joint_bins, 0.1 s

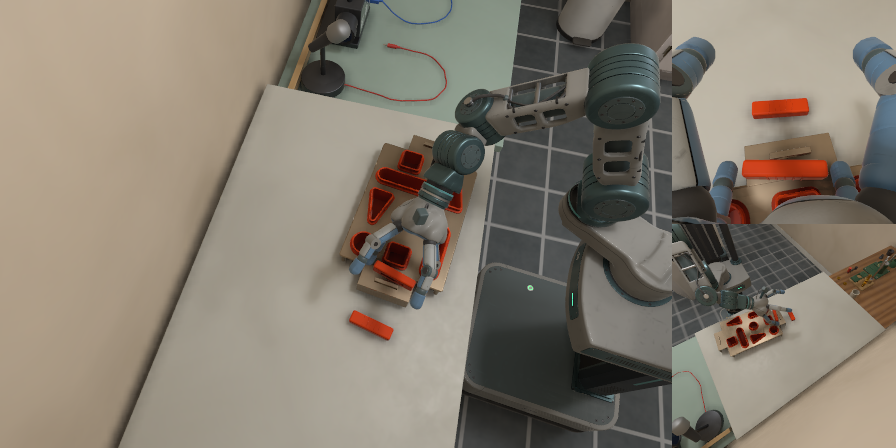R joints 27 -30 18 119 -56 11 89, 565 222 110, 18 83 -53, 61 -52 -60, 152, tips 0 -85 158, 85 0 158, 0 85 158, -85 0 158. Torso joints 542. Base. Camera 584 532 961, 12 -41 -91, -95 -32 1

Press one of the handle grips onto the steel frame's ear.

128 128 129 128 128 128 127 206 128 128 128 127 128 128 128 127 128 129 128 128 128 128 128 128
